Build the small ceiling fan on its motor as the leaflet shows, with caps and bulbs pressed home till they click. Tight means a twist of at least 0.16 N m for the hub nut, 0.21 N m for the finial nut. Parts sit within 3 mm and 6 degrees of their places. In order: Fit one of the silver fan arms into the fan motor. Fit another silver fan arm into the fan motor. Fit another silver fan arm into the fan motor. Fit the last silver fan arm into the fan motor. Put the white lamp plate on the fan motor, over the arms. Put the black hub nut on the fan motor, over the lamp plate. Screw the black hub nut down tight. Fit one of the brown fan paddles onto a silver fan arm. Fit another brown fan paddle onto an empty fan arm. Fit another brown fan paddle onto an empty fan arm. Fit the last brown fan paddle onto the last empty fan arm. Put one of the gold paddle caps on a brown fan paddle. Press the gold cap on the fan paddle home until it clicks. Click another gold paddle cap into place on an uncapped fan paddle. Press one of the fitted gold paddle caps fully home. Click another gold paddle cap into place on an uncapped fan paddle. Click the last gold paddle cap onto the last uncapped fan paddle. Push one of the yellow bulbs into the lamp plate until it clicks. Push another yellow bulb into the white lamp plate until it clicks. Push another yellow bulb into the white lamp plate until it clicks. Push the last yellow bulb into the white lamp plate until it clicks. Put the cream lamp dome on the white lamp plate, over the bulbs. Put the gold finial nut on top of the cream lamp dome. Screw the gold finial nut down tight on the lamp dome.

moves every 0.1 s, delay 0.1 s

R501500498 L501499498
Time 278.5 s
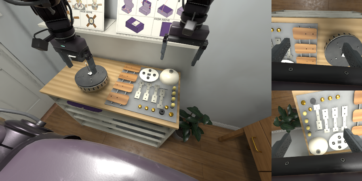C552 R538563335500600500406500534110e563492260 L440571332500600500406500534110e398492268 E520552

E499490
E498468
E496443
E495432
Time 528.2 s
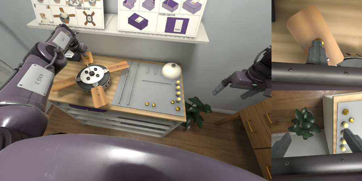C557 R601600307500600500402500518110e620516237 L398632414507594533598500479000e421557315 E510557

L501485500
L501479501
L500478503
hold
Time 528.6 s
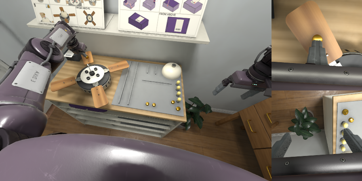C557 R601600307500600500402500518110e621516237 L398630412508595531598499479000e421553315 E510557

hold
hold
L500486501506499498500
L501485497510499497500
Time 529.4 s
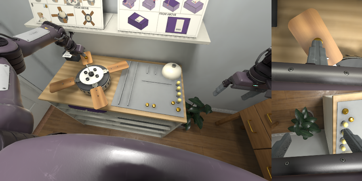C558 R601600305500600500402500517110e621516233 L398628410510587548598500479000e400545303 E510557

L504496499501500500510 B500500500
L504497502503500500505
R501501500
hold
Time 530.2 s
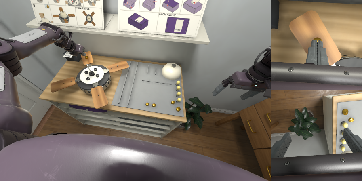C557 R601600306500600500402500518110e620516236 L398628411511586550598500479000e397546303 E510557

R500499499 L497509490
L497508489503500500500
L498505490507500499500
L499502493511500498500
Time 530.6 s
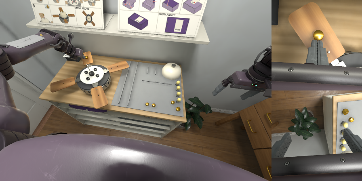C557 R601600306500600500402500518110e620516236 L396632407511584553598502478000e392547299 E510557

L500499496514500497500
L501497499516500496500
L502495502516500496500
L503493505514500497500
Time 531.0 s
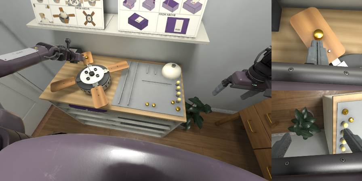C557 R601600306500600500402500518110e620516236 L396632407514570570598502479000e383550290 E510557

L504490508512500497500
L505491511509500498500
L505494512505500499500
L505497510503500499500
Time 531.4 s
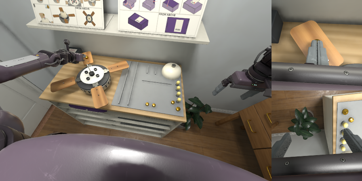C557 R601600307500600500402500518110e620516236 L398629411516558580598502479000e382553287 E510557

L503499507
L502499503500500500500
hold
hold
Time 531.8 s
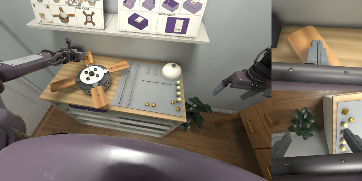C557 R601600306500600500402500518110e620516236 L399628414517557581598501479000e384554290 E510557

hold
L499501499
L499504500500500499500
L500505500
L500505499
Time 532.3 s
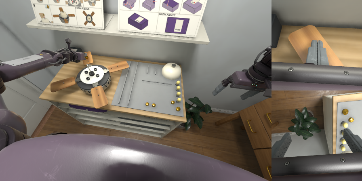C557 R601600306500600500402500518110e620516236 L399629414517557581598501479000e384554290 E510557

L500505498
L500506497
L501509498
L500511498
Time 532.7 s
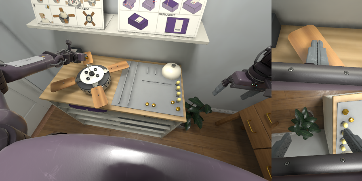C557 R601600307500600500402500518110e620516237 L398631415517556581598500479000e385555291 E510557

L499514497
L499516496
L499516496
hold
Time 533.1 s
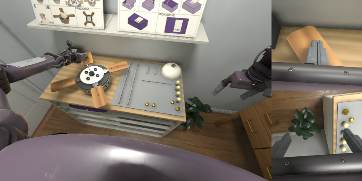C557 R601601307500600500402500518110e620516238 L399631416517554583598500479000e385557292 E510557

hold
hold
hold
L499518494
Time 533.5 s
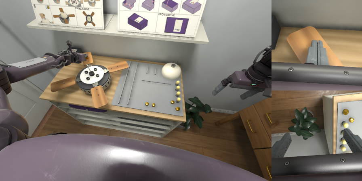C557 R601601307500600500402500518110e620516238 L398631416517553583598500479000e385557293 E510557

L499521494
L498524494
L498526494
hold
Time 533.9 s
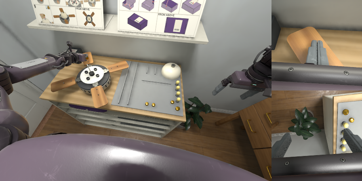C557 R601601307500600500402500518110e619516238 L398631417517552584598501479000e385558294 E510557

hold
hold
hold
L497518493
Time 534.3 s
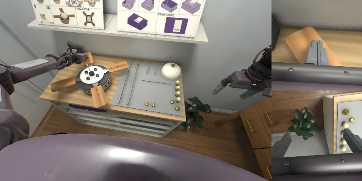C557 R601601308500600500402500518110e619516239 L398631418517551584598501479000e386558294 E510557

L497511493
L497503493
L497496493
L498494493
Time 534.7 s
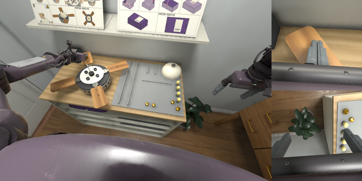C557 R601600307500600500402500518110e620516236 L399631415517555582598500479000e385556291 E510557

L499493495
hold
hold
hold
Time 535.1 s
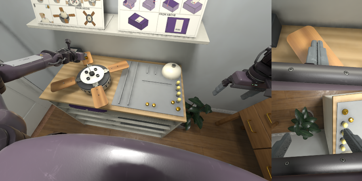C557 R601600306500600500402500518110e620516236 L399629414517556581598500479000e384555290 E510557

hold
L500499499500500500540
L500499498500500500540
L501499498500500500540
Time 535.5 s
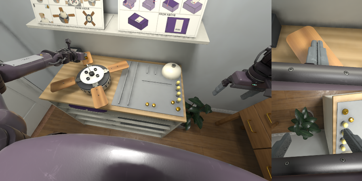C557 R601600306500600500402500518110e620516236 L399629414517557581598500479000e384555290 E510557

L501499499500500500540
L501499499500500500540
L500499499500500500533
hold
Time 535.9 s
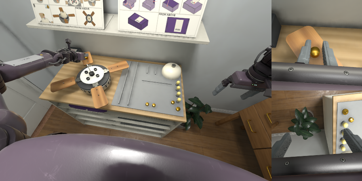C557 R601600306500600500402500518110e620516236 L399629414517557580598500479030e384555290 E510557

hold
L501498498
L501493498
L501488498
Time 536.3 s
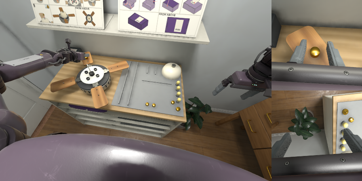C557 R601600306500600500402500518110e620516236 L399629414517557580598500479042e384554290 E510557

L502484497
L505482495500501500500
L511479489498502501500
L517476482497502501500
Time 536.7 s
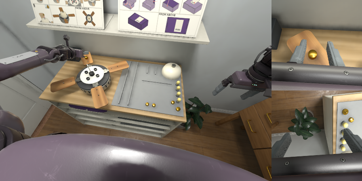C557 R601600306500600500402500518110e620516236 L400622413518557580598500478042e382552288 E510557

L529475472496503501500
Re499499503 L539476463494504501500e490486484
L545480459493506502500
L547486457492507503500
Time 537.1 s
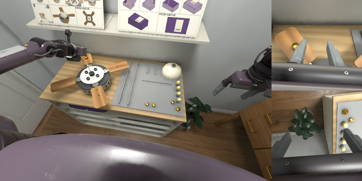C557 R601600306500600500402500518110e620516236 L414612400521563575596500473042e377546280 E510557

L550494457491508503500
L553500458491510503500
L554508459490512504500
L554512461490513504500
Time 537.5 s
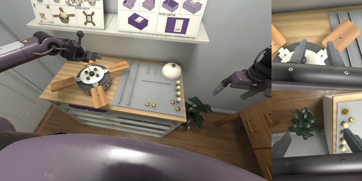C557 R601600307500600500402500518110e620516237 L437610382527573563592501460042e375544277 E510557

L553516462490514505500e515495524
L553520463491515506500e519493528
L553522465491515506500
L551524466491516506500
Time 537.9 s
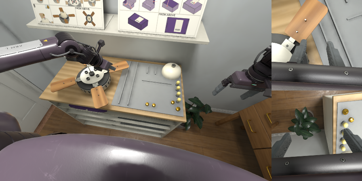C557 R601600307500600500402500518110e620516237 L460618366532584545581501441042e381542286 E510557

L551525466491516507500
L551526466492516508500
L551525467492517509500e549499537
L549525466492516510500e554500534
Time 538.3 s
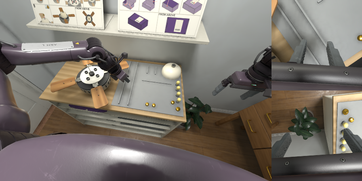C557 R601600306500600500402500518110e620516236 L483630351530592525564500423042e395543302 E510557

L549523467494516510500e560503530
L549524466494517511500
L548523467494517512500
L548522467495516512500
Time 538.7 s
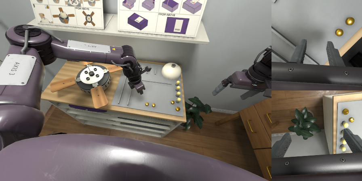C557 R601600306500600500402500518110e620516236 L505641337518598509542500409042e421544315 E510557

L544520470496515511500
L538518473497514510500
L527512480498510508500
L516507488499506505500
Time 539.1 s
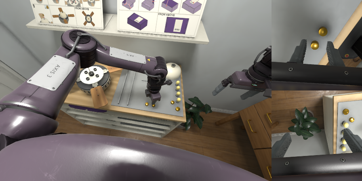C557 R601601306500600500402500518110e619516236 L523650325503600500521500402042e452548317 E510557

L506502495
hold
hold
hold
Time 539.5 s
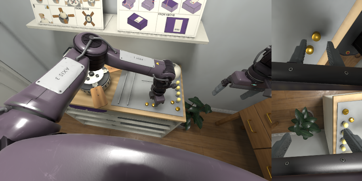C557 R600600306500600500402500518110e619516236 L526651323500600500518500402042e460549315 E510557

hold
hold
hold
L497500499
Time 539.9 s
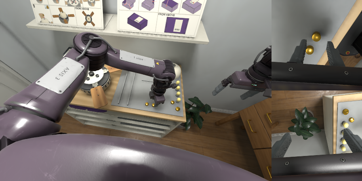C557 R600601306500600500402500518110e619516236 L526651323500600500518500402042e460549315 E510557

hold
hold
hold
hold
L499505499
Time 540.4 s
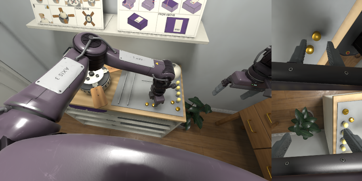C557 R600600306500600500402500518110e619516236 L526651323500600500518500402042e460549315 E510557

L499512499
L499519499
L500522500
L499519499
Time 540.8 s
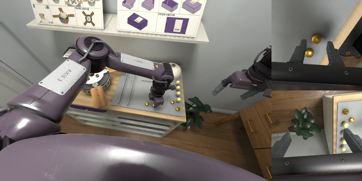C557 R600600306500600500402500518110e619516236 L526655323500600500518500402042e461552315 E510557

L499514499
L499508499
hold
hold
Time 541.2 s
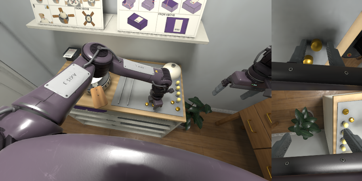C557 R600600306500600500402500518110e619516236 L526663323500600500518500402042e463556314 E510557

hold
L499499499500500500460
L499499499500500500460
L499499499500500500460
L499499499500500500464
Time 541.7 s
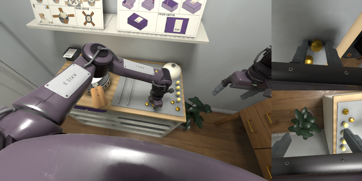C557 R600600306500600500402500518110e619516236 L526663323500600500518500402029e463556314 E510557

hold
hold
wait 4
L498494499
L498488499
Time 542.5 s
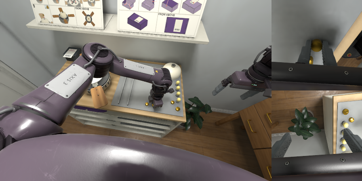C557 R600600306500600500402500518110e619516236 L526663323499600500518500402022e463556314 E510557

L498484500
L498482499
L496481500500499500500
L492479501500497500500
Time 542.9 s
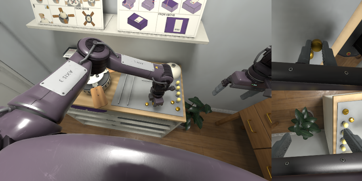C557 R600600306500600500402500518110e619516236 L526656323500600500518500402022e461553315 E510557

L482475502500491499500
L470471504500485499500
L455473507500480500500e456484506
L445477509500478500500
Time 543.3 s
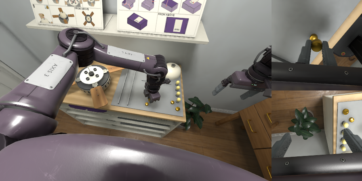C557 R600601306500600500402500518110e619516236 L516644325501600500535500406022e450547317 E510557

L440481510500480500500e447480497
L438485510499484501500e450479493
L439486509499488502500
L439488510499490502500
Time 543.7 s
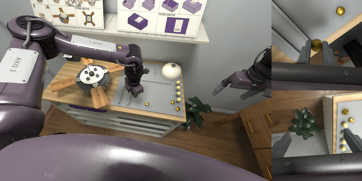C557 R601601306500600500402500517110e620517236 L490637330500600500560500420022e427539316 E510557

L438490510499492502500
L437489510499493502500
L437489510499494502500
L437490510498494501500
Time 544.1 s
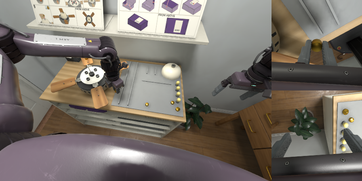C557 R601601306500600500402500518110e620517236 L463632334498600498569500428022e405536307 E510557

L438491510498493501500e468496474
L437493510499492502500
L438494509500490502500
L438495509500489501500
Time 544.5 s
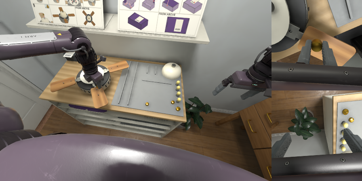C557 R601600306500600500402500518110e620516236 L439628338497600496576500435022e389534295 E510557

L437498509500487500500
L437500508500484500500
L438503508501481500500e488504483
L439505507502479500500
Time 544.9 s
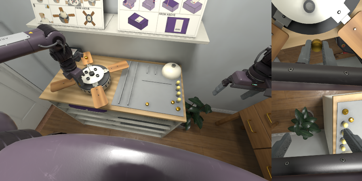C557 R601600307500600500402500518110e620516236 L407628343498600495589499455022e379538284 E510557

L445506506503479500500
L452507505503480500500
L466505504503484500500
L480504502502490501500
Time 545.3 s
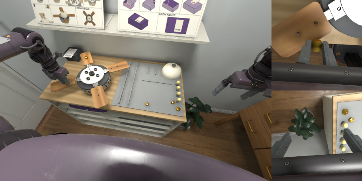C557 R601600307500600500402500518110e620516236 L384631346500600498599500485022e375541277 E510557

L492501500501495501500
L499499499
hold
hold
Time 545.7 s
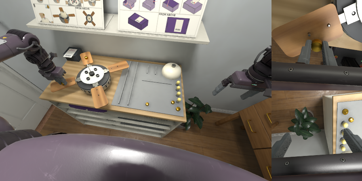C557 R601600307500600500402500518110e620516236 L380632346500600499600500492022e375542276 E510557

hold
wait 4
L498498502
L494498506
L491498507
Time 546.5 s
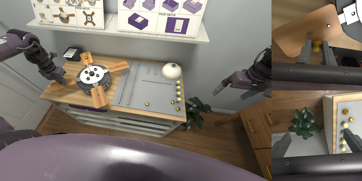C557 R601600307500600500402500518110e620516236 L380632347500600499600500491022e375541277 E510557

L491499506
L494502504
L498504502
L500502500501500500500
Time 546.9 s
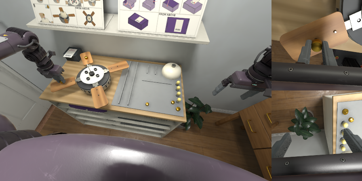C557 R601600307500600500402500518110e620516236 L377632350500600499600500491022e377541280 E510557

hold
hold
L500499499
hold
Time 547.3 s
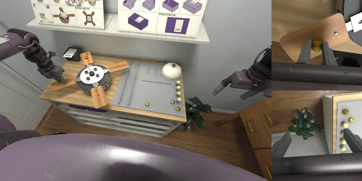C557 R601600307500600500402500518110e620516236 L376633350500600500600500491022e377541280 E510557

hold
hold
L500501499
L500503499
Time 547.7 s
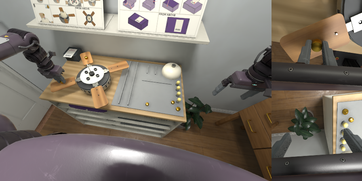C557 R601600307500600500402500518110e620516236 L376633350500600500600500491022e377541280 E510557

L501505498
L501505499
L500505499
hold
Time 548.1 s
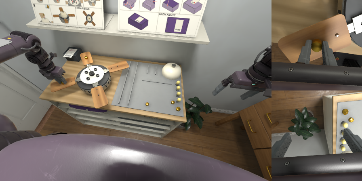C557 R601600307500600500402500518110e620516236 L376636350500600500600500491022e377542280 E510557

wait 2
L500503498
L500505498
L500507498
L500510498
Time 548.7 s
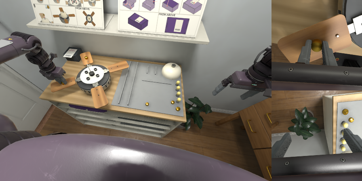C557 R601600307500600500402500518110e620516237 L376636351500600500600500491022e377542281 E510557

L500512499
L500513499
hold
L500513498
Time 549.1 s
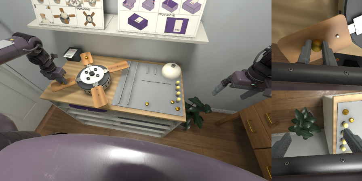C557 R601601307500600500402500518110e620516238 L376637352499600501600501492022e377542283 E510557

L500513498499500499500
hold
hold
L500508498
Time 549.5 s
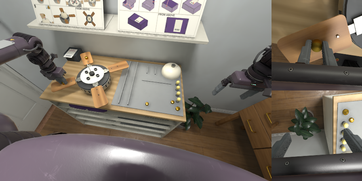C557 R601601307500600500402500518110e619516238 L376637352499600500600501492022e377542283 E510557

L500504498
L500500498
L500496499
L500495499
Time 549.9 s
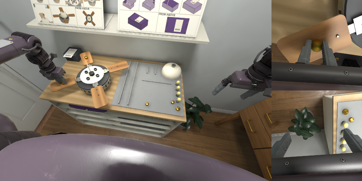C557 R601600307500600500402500518110e620516237 L376636350500600500600500492022e377542281 E510557

L501496498
hold
hold
hold
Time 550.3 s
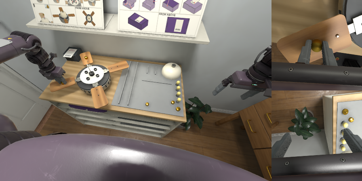C557 R601600306500600500402500518110e620516236 L376636350499600499600501492022e377542280 E510557

L501496499
L501495499
L501495499
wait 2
L501498498500500500500
